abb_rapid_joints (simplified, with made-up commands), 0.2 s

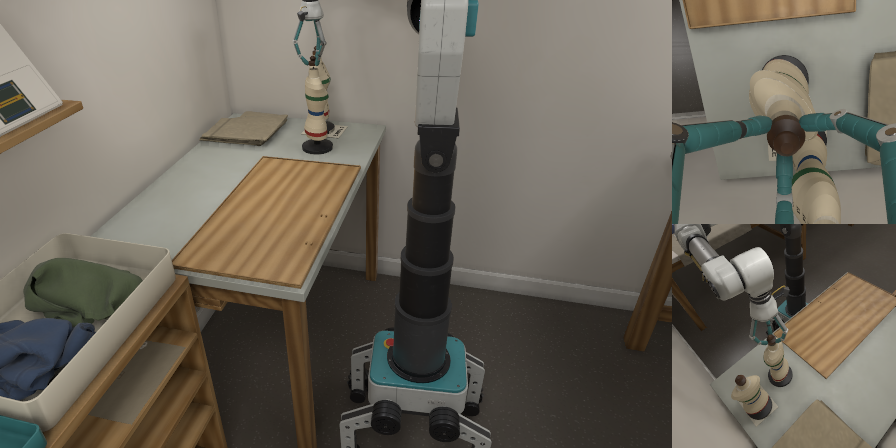R joints 80 86 -78 71 -92 92 -154, 429 -656 1131, 0 0 -100, 75 -66 0, 28, tips 0 -18 199, 18 11 199, -18 11 199. Torso joints 529. Base. Camera 44 1159 1652, 15 -83 -55, -99 -16 -3
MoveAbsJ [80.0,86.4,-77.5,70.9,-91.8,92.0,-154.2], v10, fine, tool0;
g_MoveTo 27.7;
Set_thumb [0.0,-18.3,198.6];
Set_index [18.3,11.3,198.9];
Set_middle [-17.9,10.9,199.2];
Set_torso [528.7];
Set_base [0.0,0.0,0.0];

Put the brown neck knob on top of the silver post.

MoveAbsJ [79.3,86.6,-77.9,71.1,-91.3,90.8,-154.2], v30, fine, tool0;
g_MoveTo 13.3;
Set_thumb [0.0,-4.2,194.5];
Set_index [-3.5,0.0,190.9];
Set_middle [4.1,-1.0,190.3];
Set_base [0.2,0.1,0.0];
